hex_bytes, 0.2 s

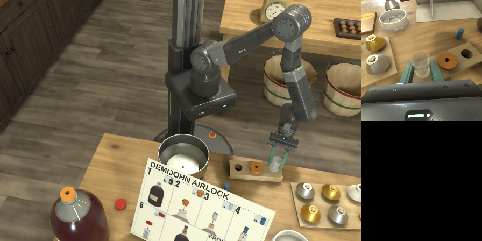R 409 1050 745, -32 57 -76, -92 0 39, 35. Base. Camera 1118, 2 73 68, 100 -3 0

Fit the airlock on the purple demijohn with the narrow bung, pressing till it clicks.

92C83375D7CE7FE816FFF800800800
